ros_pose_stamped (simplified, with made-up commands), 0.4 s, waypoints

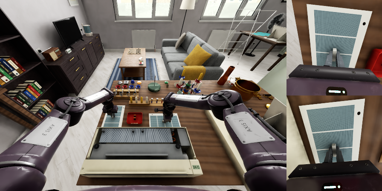R 558 -182 20, 0 0 -100, 100 0 0, 11. L 610 266 20, 0 0 -100, 0 -100 0, 11. Base. Head 0 45. Camera 139 0 751, 70 0 -71, 0 -100 0
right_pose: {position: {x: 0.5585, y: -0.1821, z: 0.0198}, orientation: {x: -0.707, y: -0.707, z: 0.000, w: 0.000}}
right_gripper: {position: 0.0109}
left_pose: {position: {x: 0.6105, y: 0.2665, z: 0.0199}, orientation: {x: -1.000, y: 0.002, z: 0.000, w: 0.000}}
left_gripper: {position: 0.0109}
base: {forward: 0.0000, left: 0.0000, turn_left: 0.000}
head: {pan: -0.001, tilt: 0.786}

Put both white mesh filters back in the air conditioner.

right_pose: {position: {x: 0.5347, y: -0.1727, z: 0.1756}, orientation: {x: -0.707, y: -0.707, z: -0.001, w: -0.001}}
right_gripper: {position: 0.0002}
left_pose: {position: {x: 0.5898, y: 0.2608, z: 0.1783}, orientation: {x: -0.998, y: -0.056, z: -0.001, w: -0.003}}
left_gripper: {position: 0.0000}
